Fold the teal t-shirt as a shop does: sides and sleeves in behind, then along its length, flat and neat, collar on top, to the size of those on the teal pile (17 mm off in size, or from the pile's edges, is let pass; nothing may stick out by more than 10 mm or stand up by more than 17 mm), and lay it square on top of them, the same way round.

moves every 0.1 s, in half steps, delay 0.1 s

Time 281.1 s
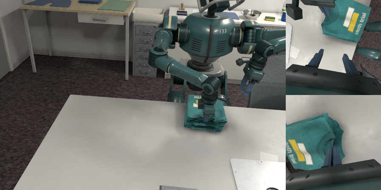C531 R580693524507596526494526404003e523633563 L621663537479598501505500600060e698601573

R500498496503500501500
R499498494502500499500
R501500493503500498500
R499500494504500500500
R500500496
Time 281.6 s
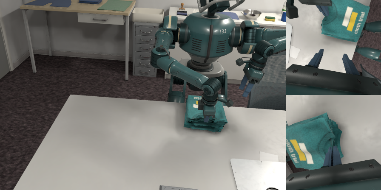C531 R579693523507595529495530405003e526634562 L621663537479598501505500600060e698601573

R500498496503500501500
R500498496
hold
hold
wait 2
R499502498496500500500
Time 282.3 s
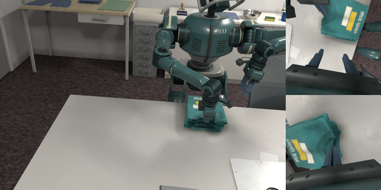C531 R580693522507595530495531405003e527634562 L621663537479598501505500600060e698601573

R500504500493500499500
R500506500493500499500
R500506500491500500510
R498504497493500499506
R499502494494500501511
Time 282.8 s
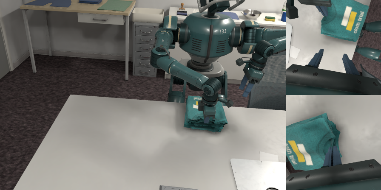C531 R579694522507597524495524403008e524633563 L621663537479598501505500600060e698601573

R501502493494500501500
R501502493491500500512
R498500492488500500500
R500500491488500500507
R501500493489500501500
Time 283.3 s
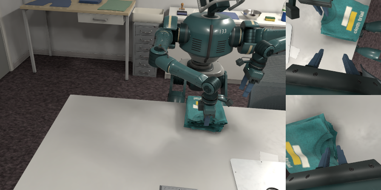C531 R579694520506599515494516401025e522632563 L621663537479598501505500600060e698601573

R501500493491500500505
R498500492493500499500
R499500494496500500500
hold
hold
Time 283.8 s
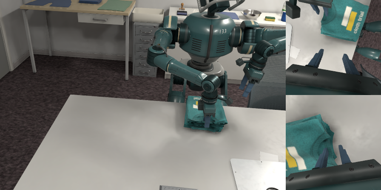C531 R579694518506599509494509401033e521632563 L621663537479598501505500600060e698601573

R500496500
R500490500498500501500
R501484502
R499482503
R499480503499500498500
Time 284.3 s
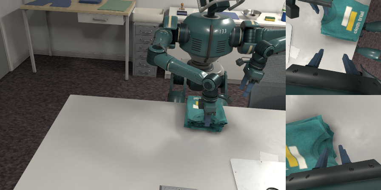C531 R579692518505600508494508400033e520630563 L621663537479598501505500600060e698601573

R501482502497500499500
R500484500
R500488500
R500492500
hold
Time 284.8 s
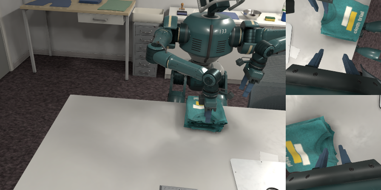C531 R579688518506600507494507400033e519628563 L621663537479598501505500600060e698601573

R500500500
hold
R501500502
R499496507497500499500
R501490513496500500503
R500488521496500500500
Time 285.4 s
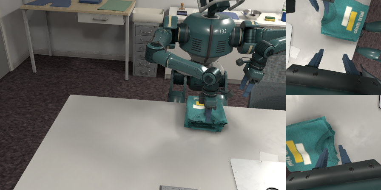C531 R579686520506600505494505400034e518627564 L621663537479598501505500600060e698601573

R501488531495500498500
R502488545493500499500
R502488556493500499500
R501490568493500499500e462482514
R502492577492500498503
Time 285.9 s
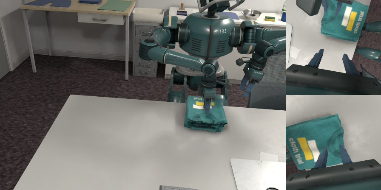C531 R580683533506600497494498400036e509624567 L621663537479598501505500600060e698601573

R502494586491500500500
R503496588493500499500
R503498588493500499500
R502500581493500499500
R502502572493500499500
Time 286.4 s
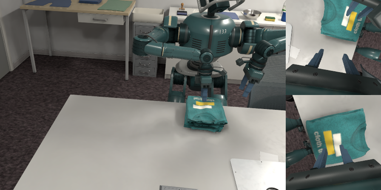C531 R581682556507599488494489401039e503622569 L621663537479598501505500600060e698601573

R501504559493500499504
R501504547493500499500
R501504538495500498500
R501504527496500500500
R500504516496500500500
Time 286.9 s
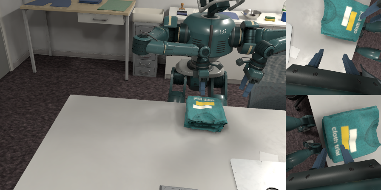C531 R581683568508598481494482402043e503621569 L621663537479598501505500600060e698601573

R501504506
R499502503
hold
hold
R502504499
R502510499
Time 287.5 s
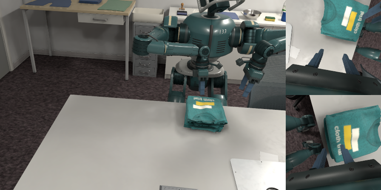C531 R581683569508598480494481402043e504622569 L621663537479598501505500600060e698601573

R500514500498500501500
R500516500
R500518500
R500520500497500499500
R500520500e502506499
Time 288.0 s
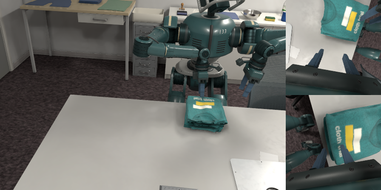C531 R582688569507598479494480402043e504624569 L621663537479598501505500600060e698601573

R500520500e506504499
R499518498498500501500
R499516498
R500514500
R502512499497500499495
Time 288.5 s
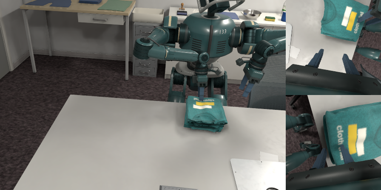C531 R582693569507597478494478403043e505626568 L621663537479598501505500600060e698601573

R501508497496500500500
R499502494493500499492
R499500494488500500500
R499500494487500501494
R501500493487500501500
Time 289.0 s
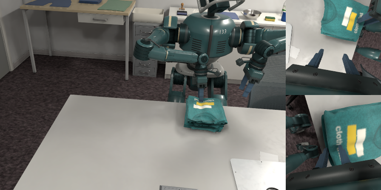C531 R582694568507595470494471405027e506627568 L621663537479598501505500600060e698601573

R501500493487500501493
R498502492489500501500
R498502492494500501494
R498500492
R501500493500500500496
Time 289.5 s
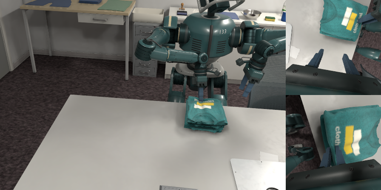C531 R581694566507592462494462408014e507626567 L621663537479598501505500600060e698601573

R501498493
R501498493500500500495
R501498493502500499500
R499500494504500500500
R498500497
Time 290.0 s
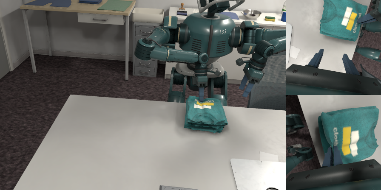C531 R582693564507593463494463407006e506626568 L621663537479598501505500600060e698601573

hold
R500502500500500500507
hold
R500500500504500500500
R500498500509500500500
R498498501512500500500
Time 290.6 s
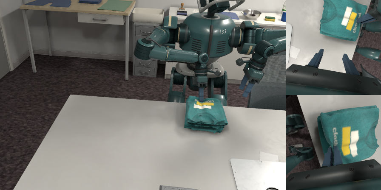C531 R581692564507594466494466406006e506626568 L621663537479598501505500600060e698601573

R499498503513500499500
R501496502515500498500
R501496502516500500500
R501496502513500499500
R502498503511500499500
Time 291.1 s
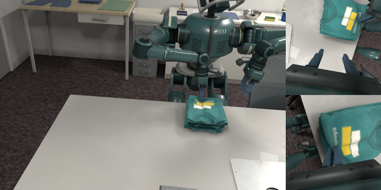C531 R581692564507597479494479402006e504625569 L621663537479598501505500600060e698601573

hold
R500500500
hold
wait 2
R499502503
R500504504
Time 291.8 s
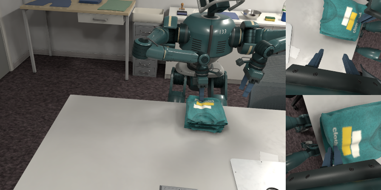C531 R581692565508598482494482402006e503626569 L621663537479598501505500600060e698601573

R500504504500500500510
R501504506502500499508
R500504509503500501514
R500502509503500501500
R500502509503500501514
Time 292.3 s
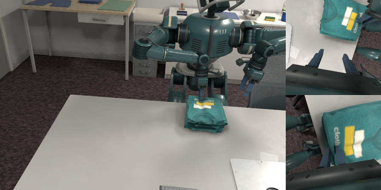C531 R582692567508598483494483402016e504626569 L621663537479598501505500600060e698601573

R500502509
R500502509502500499522
R500502509503500498500
R500502509504500500514
R500502509
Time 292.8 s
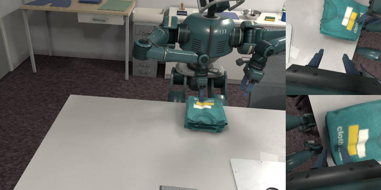C531 R582693569508599486494486401046e504627569 L621663537479598501505500600060e698601573

R500502509
hold
R499498503
R500492500502500499500
R500484500
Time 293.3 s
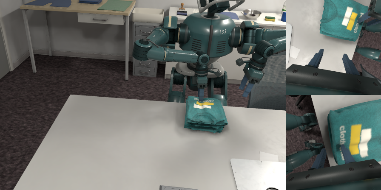C531 R582693570508599486494487401046e504627569 L621663537479598501505500600060e698601573

R500478500e494482501
R500476500502498499500e495480503
R498476497
R496474497501500497500
R495472496
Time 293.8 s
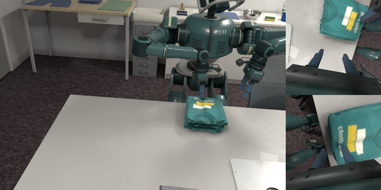C531 R581686570510599487494488401046e502623570 L621663537479598501505500600060e698601573

R495476496502500499500
R495480496502500499500
R494482494501500497500
R494486494
R495490496502500499500
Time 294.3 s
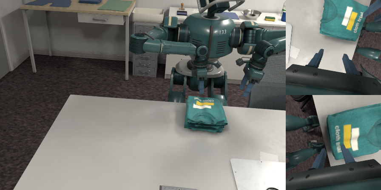C531 R580680569512599488494489401046e499620572 L621663537479598501505500600060e698601573

R499494498
hold
R500500500
hold
R500498500500500500507 L500500500499500498506
R500490500 L500498500
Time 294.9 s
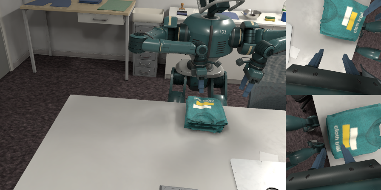C531 R580680569512599489494490401046e499620572 L621663537479598501505500600060e698601573

R498482501502500499513 L500496500500500500506
R497476499 L500496500
R495474496503500496507 L500496500500500500506
R492472493503500496500 L500494500
R485468490503500496507 L500494500500500500505
